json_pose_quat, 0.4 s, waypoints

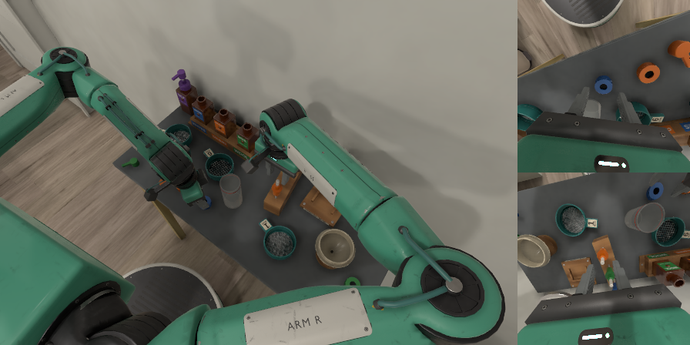R 525 -249 963, 1 0 -100, 14 99 0, 34. L 422 -59 837, 13 -10 -99, 61 79 0, 54. Base. Camera 175 -392 1617, 44 25 -86, 49 -87 0
{"right": {"position": [0.525, -0.249, 0.963], "rotation": [0.003, 0.068, 0.998, 0.000], "gripper": 0.034}, "left": {"position": [0.422, -0.059, 0.837], "rotation": [0.078, 0.322, 0.943, -0.028], "gripper": 0.054}, "base": [0.000, 0.000, 0.000]}

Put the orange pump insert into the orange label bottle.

{"right": {"rotation": [0.000, 0.069, 0.998, -0.002]}, "left": {"position": [0.422, -0.059, 0.827], "rotation": [0.080, 0.322, 0.943, -0.029]}}
